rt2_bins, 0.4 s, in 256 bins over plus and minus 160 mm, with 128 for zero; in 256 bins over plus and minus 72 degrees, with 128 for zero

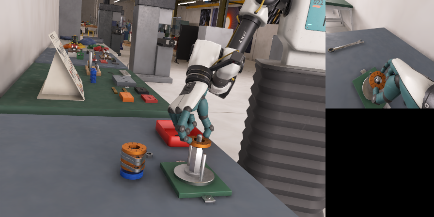R 509 -318 99, 14 32 -94, 85 -53 -6, 30, tips 17 16 112, 16 77 110, 6 45 63, -10 43 56, -22 42 51. Base. Camera 1173 -292 333, -95 -17 -25, -20 97 11

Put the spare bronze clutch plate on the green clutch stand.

0 127 127 125 128 128 131 214 128 128 128 128 128 128 128 128 128 128 128 128 128 128 128 128 128 128
